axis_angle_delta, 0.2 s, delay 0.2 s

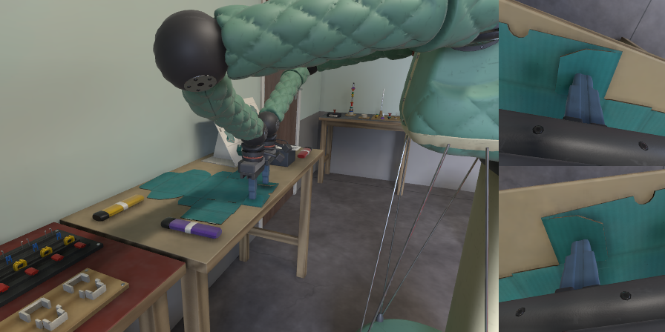R 592 -90 804, 0 0 -100, 0 100 0, 0. L 594 62 803, 0 0 -100, 0 100 0, 0. Base. Camera 296 978 1202, 31 -90 -30, -95 -32 0

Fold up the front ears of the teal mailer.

right position: 1.0 -3.2 5.2; rotation: 0.84 -0.55 0.02 0.1
left position: 0.9 3.2 5.2; rotation: -0.91 -0.28 0.31 0.1
base: 0.0 0.0 0.0
